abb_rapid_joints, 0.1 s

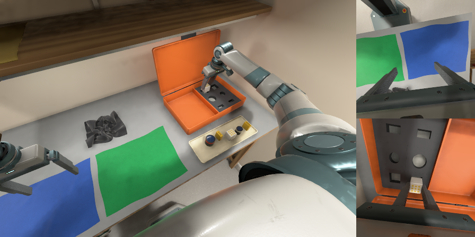R joints 43 53 -33 80 59 -84 7, 679 -529 872, 26 2 -97, -7 100 0, 39. L joints 73 58 -78 134 81 -94 75, 439 269 959, 0 0 -100, 0 100 0, 128. Torso joints 755. Base. Head -28 52. Camera 122 -36 1473, 54 -29 -79, -47 -88 0
T_ROB_R: MoveAbsJ [42.5,52.7,-33.5,79.8,59.2,-84.1,6.8], vmax, fine, tool0;
T_ROB_R: g_MoveTo 39.2;
T_ROB_L: MoveAbsJ [72.7,57.8,-78.5,133.9,81.1,-94.0,74.8], vmax, fine, tool0;
T_ROB_L: g_MoveTo 128.0;
Set_torso [755.1];
Set_base [0.0,0.0,0.0];
Set_head [-27.9,52.1];

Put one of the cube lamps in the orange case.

T_ROB_R: MoveAbsJ [42.5,52.6,-33.5,79.5,59.1,-83.8,6.6], vmax, fine, tool0;
T_ROB_R: g_MoveTo 34.4;
